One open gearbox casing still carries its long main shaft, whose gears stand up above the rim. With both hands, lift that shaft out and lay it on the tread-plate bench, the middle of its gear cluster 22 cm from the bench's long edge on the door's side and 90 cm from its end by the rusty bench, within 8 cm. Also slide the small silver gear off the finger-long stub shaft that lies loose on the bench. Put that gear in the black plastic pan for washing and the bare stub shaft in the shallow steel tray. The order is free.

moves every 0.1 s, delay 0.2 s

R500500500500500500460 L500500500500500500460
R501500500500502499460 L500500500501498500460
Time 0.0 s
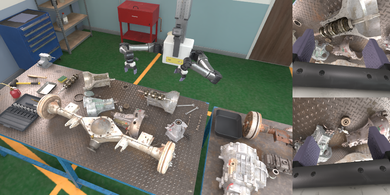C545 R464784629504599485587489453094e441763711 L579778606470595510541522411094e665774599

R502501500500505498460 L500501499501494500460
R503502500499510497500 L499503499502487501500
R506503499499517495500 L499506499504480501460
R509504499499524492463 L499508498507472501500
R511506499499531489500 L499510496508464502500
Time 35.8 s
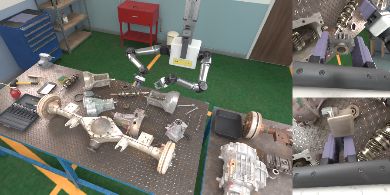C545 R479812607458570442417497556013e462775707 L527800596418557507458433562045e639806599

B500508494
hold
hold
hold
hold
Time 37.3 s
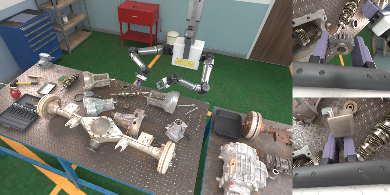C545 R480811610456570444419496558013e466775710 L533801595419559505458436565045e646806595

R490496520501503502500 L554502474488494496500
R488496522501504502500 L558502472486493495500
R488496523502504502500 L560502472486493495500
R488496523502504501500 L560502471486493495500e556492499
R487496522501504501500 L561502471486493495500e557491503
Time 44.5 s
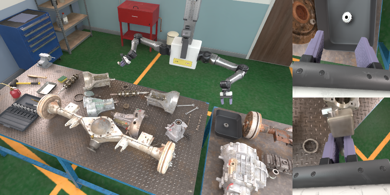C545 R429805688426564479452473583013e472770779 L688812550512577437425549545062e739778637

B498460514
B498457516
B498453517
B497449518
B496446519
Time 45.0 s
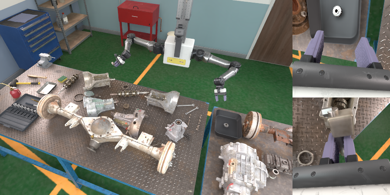C545 R411805686427564475448472581013e449770779 L677812562516577438423549541062e723778652

B495443520
B493440521
B492437522
B492434523
B490432523
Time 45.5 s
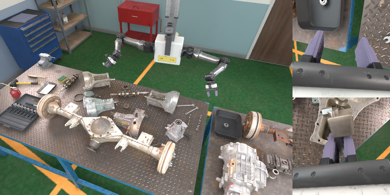C545 R385805684429564470442473577013e415770779 L660812579520577439420549535062e698778673

B488431524
L500501501 B486430525
B485428525
B484427525
B482426526
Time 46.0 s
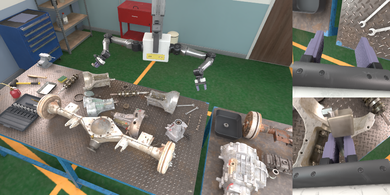C545 R355804681432564463435472571013e376770779 L638812601525577442417549528062e667778699

B480427526
B478426526
B477426526
B476427526
B475429526
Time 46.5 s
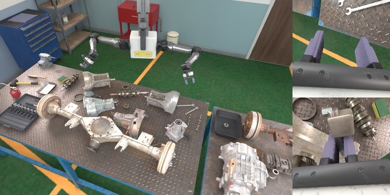C545 R323805679436564457429473565013e335770779 L613812627531577444415549520062e633778728

B474430526
B473432526
B472433525
B471435524
B470437523
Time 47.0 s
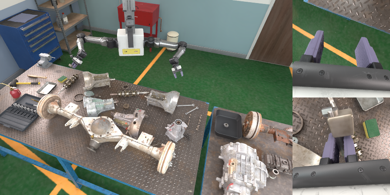C545 R294804677441564451423472557013e296770778 L587812653536577447413549512062e598778756

B471440523
B472443522
B471446521
B471449520
B473452520
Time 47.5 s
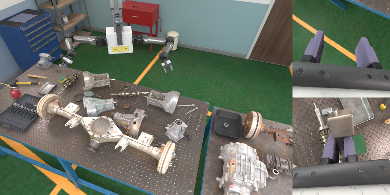C545 R268804676445564446418472551013e263770778 L562812677540577451413549504062e565778781

B474455519
B474459517
B476462515
B478465514
B480469513
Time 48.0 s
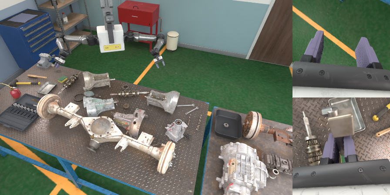C545 R250804676449564443415472545013e238770777 L543812698544577454413549498062e540778800

B482473512
B483477511
B485481509
B489483507
B491487505
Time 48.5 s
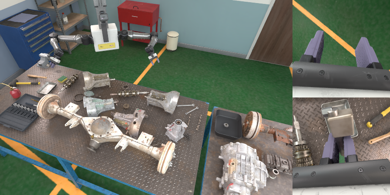C545 R238804677452564440413472541013e223770777 L530812711546577456413549494062e523778813

B493491504
B496494503
hold
hold
hold
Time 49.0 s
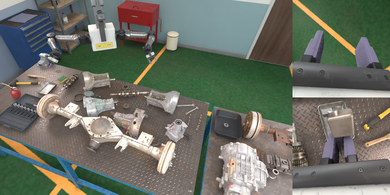C545 R234804677453564440412472540013e218770777 L525812716547577457413549493062e518778816

hold
hold
hold
hold
hold
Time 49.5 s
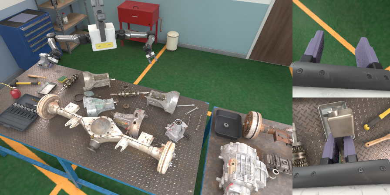C545 R234804676453564439412472540013e218770777 L526812716547577456413549493062e518778816

R498505497502500498500
R496512494505500496500
R493523488510500492500
R490534483515500489500
R486543478519499486500
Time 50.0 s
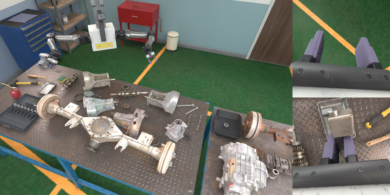C545 R232810674457572445411475538013e218770773 L525812716547577456413549493062e518778816

R485548476521499484500
R485549476522500483500
R485549476522500483500
R486548477520500484500
R487547480518500486500
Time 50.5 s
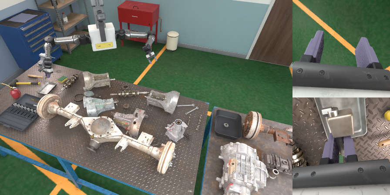C545 R225835662483596478405490530013e222772750 L525812716547577457413549493062e518778816

R490544485513500490500
R494540490508500494500
R497534496504500497500
R498528499
R499518500
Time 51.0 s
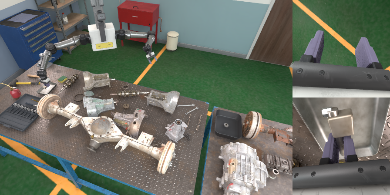C545 R221858654500600500404500529013e231780729 L526812716547577456413549493062e518778816

R499511500e503500493
R499505500e501500496
R500502499e501499497
Re500501499
hold
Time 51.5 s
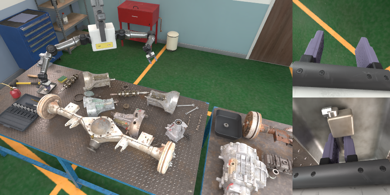C545 R220865654500600500404500529013e232782726 L525812716547577456413549493062e518779816

hold
hold
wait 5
R500500499500500500529
hold
hold
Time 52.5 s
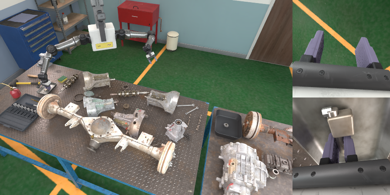C545 R220865654500600500404500529013e233782726 L525812716547577456413549493062e518778816

hold
hold
hold
hold
hold
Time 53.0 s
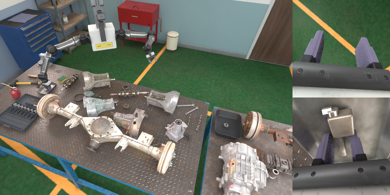C545 R220865654500600500404500529041e233782726 L525812716547577456413549493062e518778816

R500497500
R500493500
R500486501
R501478501
R503470504498500502500
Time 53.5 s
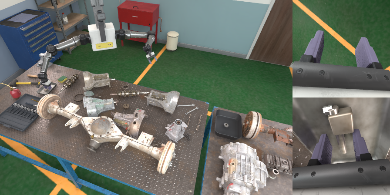C545 R220862654500600500404500528042e232781727 L525812716547577456413549493062e518778816

R507465509494500505500
R512464517490500508500
R517465524486500510500
R522465529483500512500
R524464532482500514500e485492552
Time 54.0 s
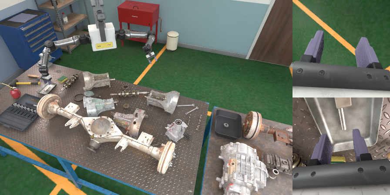C545 R225844661489598486405493529042e223774745 L525812716547577456413549493062e518778816

R524466530483499513500e491494546
R522470527484499512500e494496539
R517477521487500509500
R511485513492500506500
R506492507496500503500
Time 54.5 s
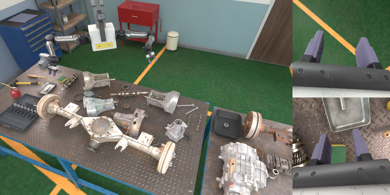C545 R237827676468585458407481533042e219770768 L525812716547577456413549493062e518778816

hold
hold
R500500500500500500500
hold
hold
